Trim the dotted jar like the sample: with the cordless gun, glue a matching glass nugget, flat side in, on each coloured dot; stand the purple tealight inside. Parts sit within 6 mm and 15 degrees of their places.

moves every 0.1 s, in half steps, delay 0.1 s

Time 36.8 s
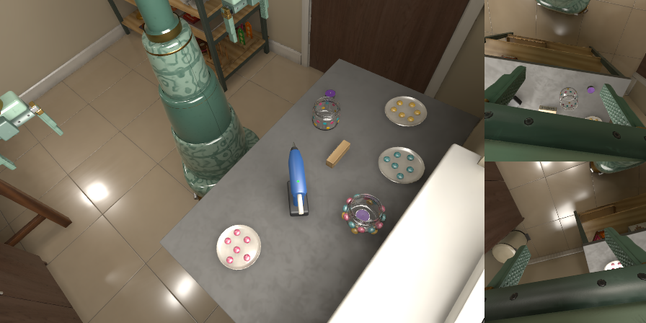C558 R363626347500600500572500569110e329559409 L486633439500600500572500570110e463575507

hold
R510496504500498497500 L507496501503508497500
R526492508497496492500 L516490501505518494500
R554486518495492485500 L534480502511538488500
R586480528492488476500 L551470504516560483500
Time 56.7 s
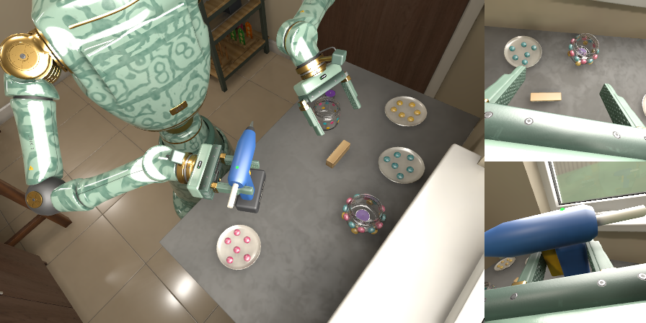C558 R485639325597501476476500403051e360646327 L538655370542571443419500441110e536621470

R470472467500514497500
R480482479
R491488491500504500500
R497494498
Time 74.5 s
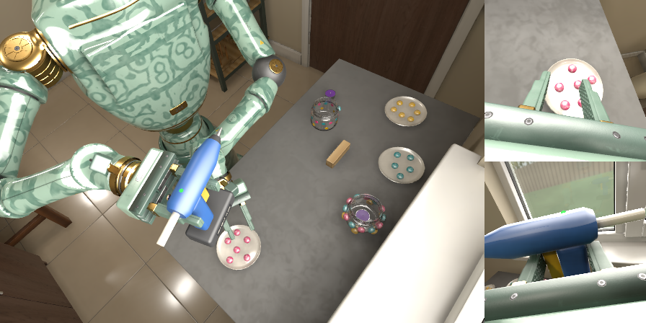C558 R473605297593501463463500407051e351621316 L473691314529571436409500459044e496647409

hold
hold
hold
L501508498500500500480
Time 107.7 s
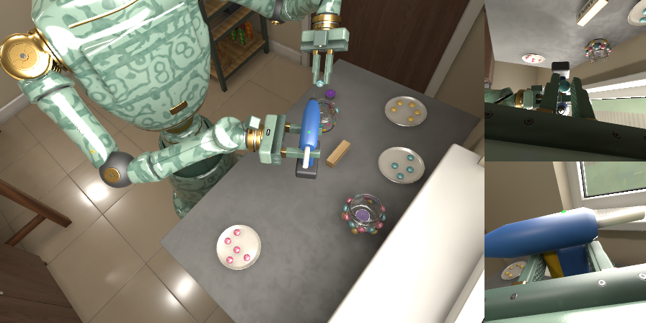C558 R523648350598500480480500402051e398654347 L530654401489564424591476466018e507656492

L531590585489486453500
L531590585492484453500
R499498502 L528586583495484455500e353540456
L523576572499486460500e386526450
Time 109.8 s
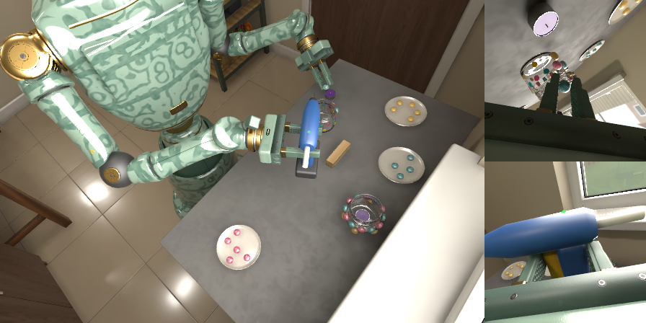C558 R523648350598500480480500402051e398655347 L541687427533550420569429484018e452676482

L492550477
L491536474
L492520477e493500493
L495506482e498498506
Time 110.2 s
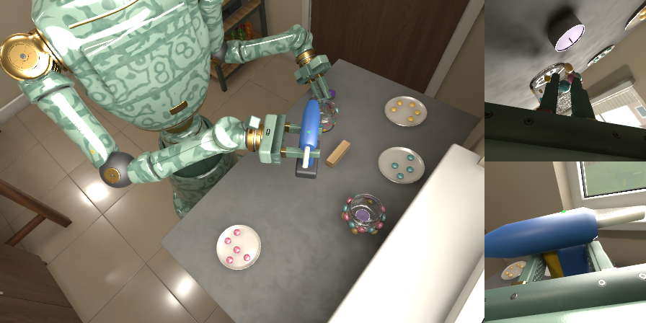C558 R523648350598500480480500402051e398655347 L539696422533550420569429485018e449677476

L496502488e499500504
L497500491
hold
L498498496
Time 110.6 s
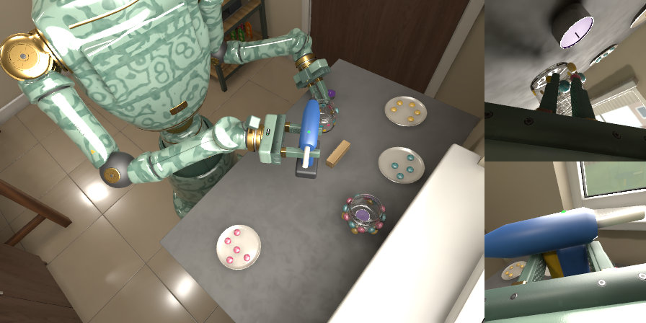C558 R523648350598500480480500402051e398655347 L539697420533550420569430484018e449677476

L498498496
L499498494500500500510
L498498496500500500506
L498498499
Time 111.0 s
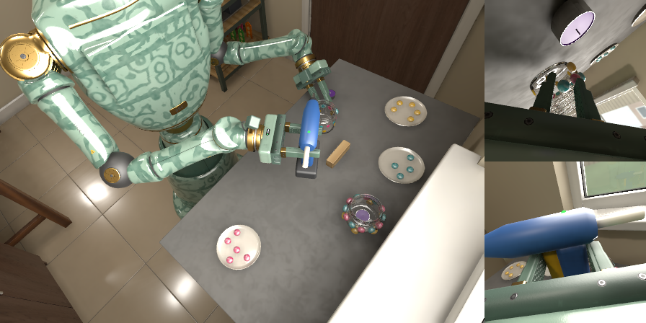C558 R523648350598500480480500402051e398655346 L538697419533550420569430484028e449677476

L498498499
hold
hold
L498498499
hold
L498500499
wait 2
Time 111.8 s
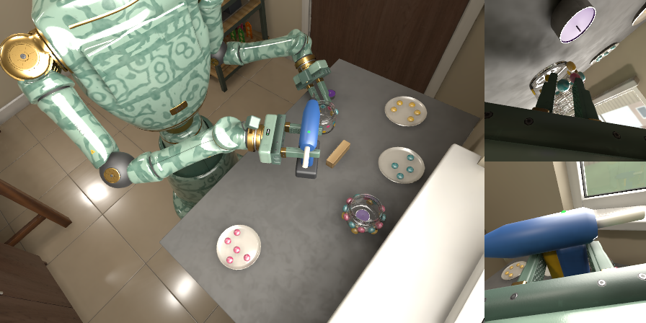C558 R523648350598500480480500402051e398655346 L538697418533550420569430484024e449677475

hold
R493492495 L499498504
R488486486 L500498510
R476478476500502500500 L503494517
R467470467500504500500 L506484523501502498500
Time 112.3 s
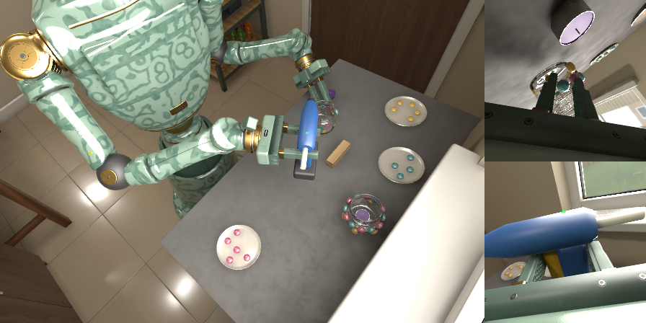C558 R521646348598500480480500402051e397654345 L538697419533550420569430484024e449677476

R456460455500504497500 L505450528502510494500
R447450443500506497500 L500416524504516491500e539488559
R440446436500506500500 L489390505508526486500e557484564
R438442432500506500500 L478384480511536481500e575478564
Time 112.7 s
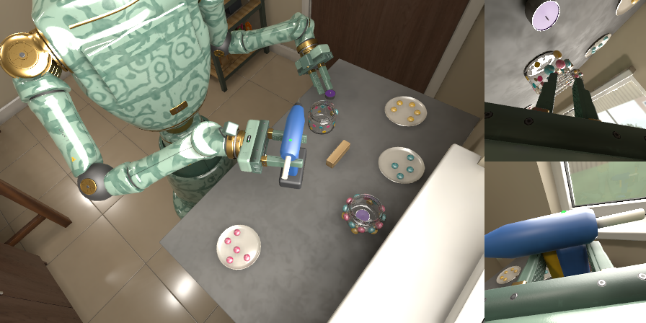C558 R511638338597500476476500403051e389651337 L539684424529551419564427477024e453676485

R438442432500508500500 L459410447511546474500e573482541
R438442432501508498500 L441442420512552469520e564492510
R436444431501508498500 L431466403512552465500e554504482
R436442431500506500500 L427478395510552461500e549508461
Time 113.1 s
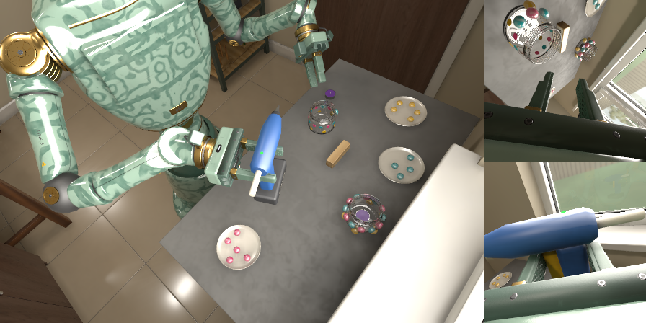C558 R498626323596500472472500404051e377642326 L529667411512555417536420452044e468672493

R438444432500506500500 L426486393509550460500e545512446
R436442434498508499500 L426492392509550460500e541512434
R438444435498508499500 L426496392508548457500e537512423
R442446440500506500500 L426500392506546456500e529510416
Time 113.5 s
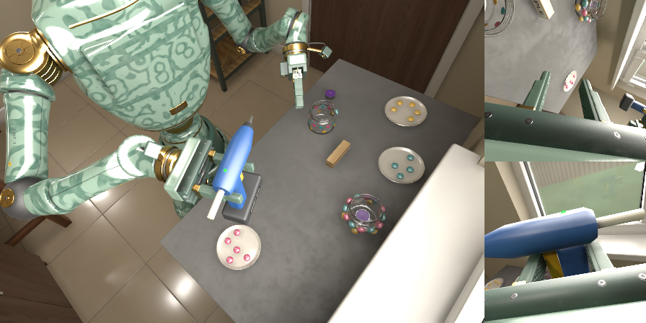C558 R484615309594500467467500406051e364632319 L513665389499560420492420441044e478675483

R451456448501504498500 L426502392506546456500e520508409
R461464461501504498500 L426504392504544456500e512504406
R473476472500504500500 L429508392502544455500e505500406
R483484483 L429510392503544453500e500496405
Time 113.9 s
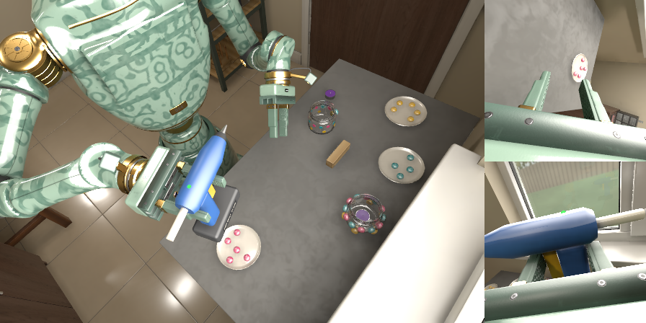C558 R474606299593500464464501407051e353623317 L498666366493564424449432447044e483676464

L427510391503542453500e498490406
L427514391502540452500e497484410
R499498502 L429516389500540451500e497480413
L431522393500540451500e498476416
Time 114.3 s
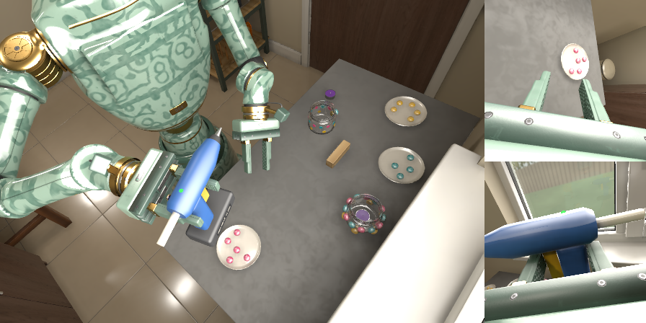C558 R473605297593500463463500407051e351621316 L483670344494569428416458467044e483674445

L435540401500538454500e498476430
L442556411498534457500e497476444
L454568429498528464500e496482461
L465572449498522472500
